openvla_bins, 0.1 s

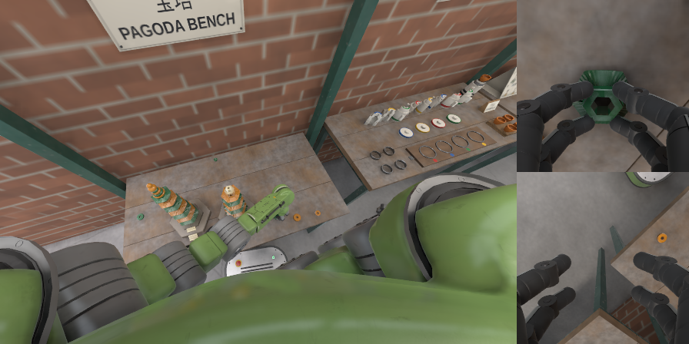R 477 182 622, 0 49 87, -89 -40 22, 57, tips 18 -37 146, 18 36 147, -18 36 146, -18 -36 147. L 104 221 938, 1 49 87, -70 -62 35, 17, tips 19 16 146, 18 -17 145, -18 -15 145, -18 15 145. Base. Camera 950, 0 -49 -87

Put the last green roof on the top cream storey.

128 128 128 128 128 128 116 128 128 128 128 128 128 128 128 128 128 128 128 128 126 125 128 128 128 3 128 128 128 128 128 128 128 128 128 128 128 128 128 128 128
